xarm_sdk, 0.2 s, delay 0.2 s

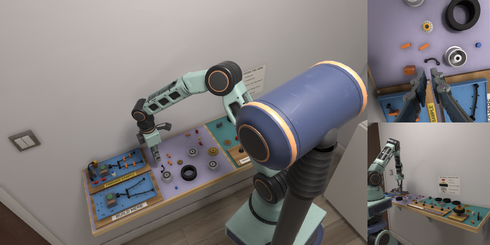R 529 126 88, -1 0 -100, -96 27 1, 12. Base. Camera -161 465 1005, 57 -43 -70, -68 -72 -11
arm.set_servo_cartesian([529.1, 126.0, 87.7, 179.5, -0.2, -105.6])
arm.set_gripper_position(74)
base.move(0.0, 0.0, 0.0)

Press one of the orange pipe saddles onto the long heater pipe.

arm.set_servo_cartesian([552.7, 63.4, 72.3, 179.8, -0.1, -99.5])
